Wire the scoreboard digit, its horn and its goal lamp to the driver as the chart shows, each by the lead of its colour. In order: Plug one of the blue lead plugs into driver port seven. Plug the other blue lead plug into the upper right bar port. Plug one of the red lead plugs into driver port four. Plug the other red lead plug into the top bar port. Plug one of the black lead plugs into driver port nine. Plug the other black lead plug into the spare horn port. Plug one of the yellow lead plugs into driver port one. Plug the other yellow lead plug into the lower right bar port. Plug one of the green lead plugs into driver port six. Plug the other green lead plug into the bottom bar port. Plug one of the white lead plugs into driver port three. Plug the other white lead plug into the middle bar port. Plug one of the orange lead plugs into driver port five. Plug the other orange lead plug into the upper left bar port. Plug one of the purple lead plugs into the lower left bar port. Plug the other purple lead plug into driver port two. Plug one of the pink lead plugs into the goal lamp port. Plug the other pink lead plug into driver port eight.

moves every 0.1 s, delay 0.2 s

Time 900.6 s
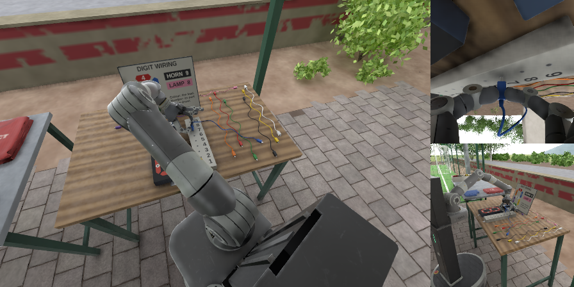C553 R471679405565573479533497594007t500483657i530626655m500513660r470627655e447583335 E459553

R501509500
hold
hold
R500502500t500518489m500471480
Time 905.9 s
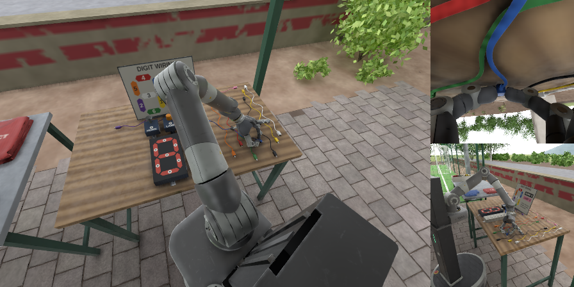C553 R566692394567571479541487590007t500481657i530626656m500512659r470621660e476575351 E459553

Rt500524484i500493506m500465473r500492506
Rr500492505
Ri500493506r500492505
Rm500464472r500492505
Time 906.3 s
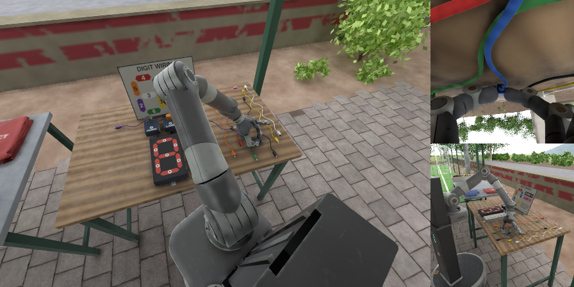C553 R566692394568571480541487590007t500482658i530625657m500513659r470612667e476575351 E459553

Ri500501499r500511493
Rr500519486
Ri500501499r500519485
hold
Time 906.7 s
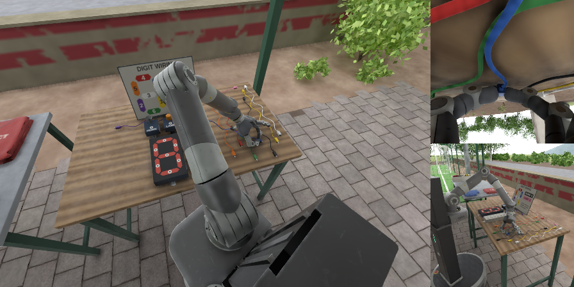C553 R566692394568571479541487590007t500482658i530626656m500513659r470612667e476575351 E459553

Rr500505495
hold
hold
hold
hold
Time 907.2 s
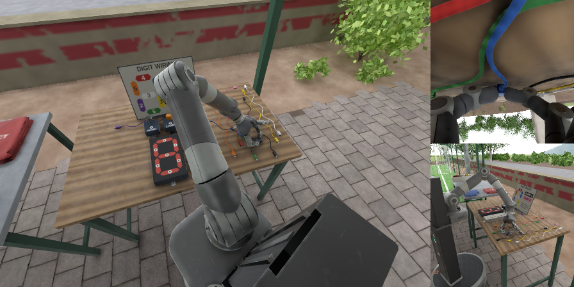C553 R566692393567571479541488590007t500482658i530627655m500513659r470622660e476575351 E459553

hold
R492489503
R484476506499499502500
R475466508502496507500e502467475
R468462506504494513500e509454465
R462464503505492517500e512452460
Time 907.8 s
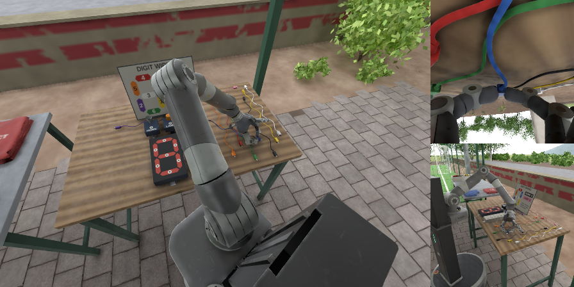C553 R561685395566573480540489591007t500482658i530626655m500513659r470622660e476566345 E460553

R459469501505492519500e518455459
R456474499505491521500e528457460
R453479495505490523500e537460460
R450483492505490526500e541467462
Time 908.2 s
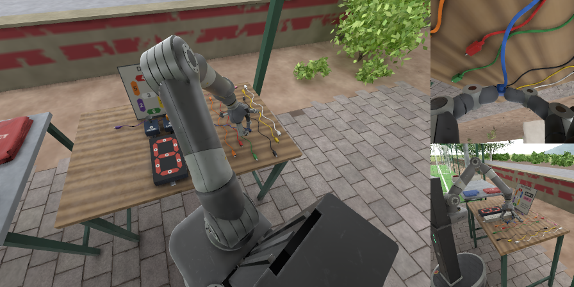C553 R543670397546589494531490595007t500482658i530626655m500513659r470622660e484545327 E460553

R446488490504490528500
R443492489504489530500
R442496488503488532500
R442498487502488532500
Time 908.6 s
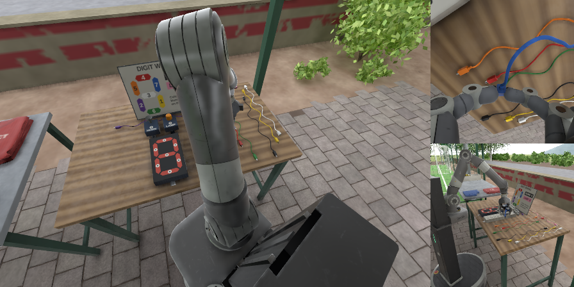C553 R519664394508599506518493598007t500482658i530626655m500513659r470622660e500534311 E459553

R441500487500489531500
R441502487499489530500
R442503488499490528500
R447504489498492524500
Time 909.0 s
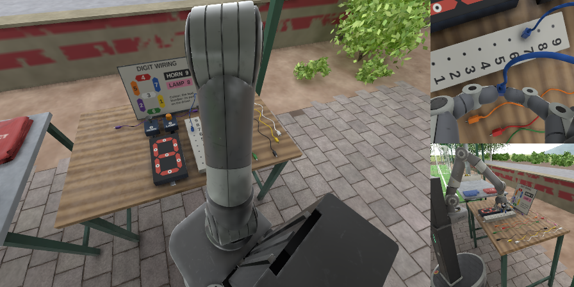C553 R491663388463593505502495600007t500482658i530626655m500513659r470622660e507533312 E459553

R454506490498494519500
R461507492498496515500
R470508494498498510500
R479509495499499506500
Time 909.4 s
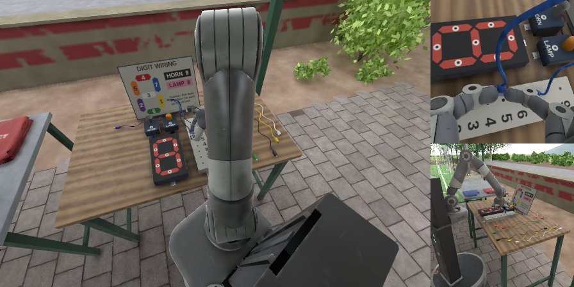C553 R469664383436577498492496600007t500482658i530626655m500513659r470622660e508537321 E459553

R489506497
R497502499
hold
hold
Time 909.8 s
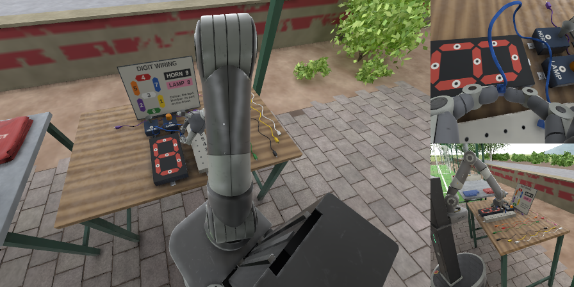C553 R461667382430572496490496599007t500482658i530626655m500513659r470622660e507539324 E460553

hold
hold
hold
hold
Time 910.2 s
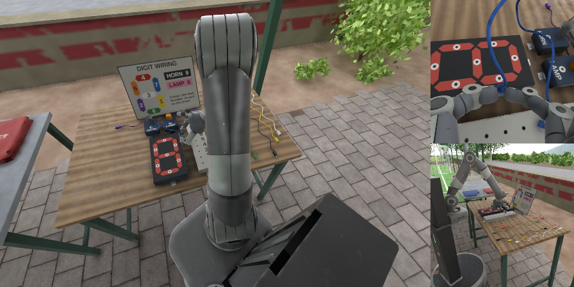C553 R461667382430571496490496599007t500482658i530626655m500513659r470622660e507539324 E459553

hold
hold
hold
hold
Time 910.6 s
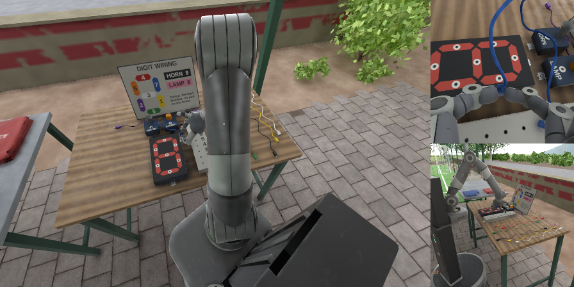C553 R461667382430571496490496599007t500482658i530626655m500513659r470622660e507539324 E459553

hold
hold
hold
hold
